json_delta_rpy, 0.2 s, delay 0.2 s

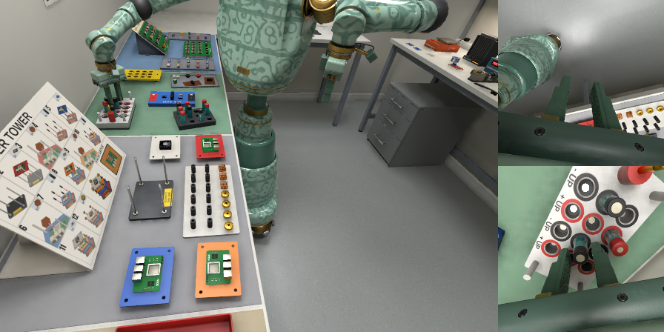R 499 -368 930, 0 1 -100, 100 -5 0, 28. L 292 391 1124, 0 -1 -100, 98 19 0, 28. Base. Camera 1085 573 1488, -67 -35 -65, -53 84 9

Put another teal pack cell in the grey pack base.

{"right": {"position": {"x": -12.4, "y": 24.3, "z": 22.3}, "rotation": {"roll": 0.0, "pitch": -0.1, "yaw": 1.6}}}
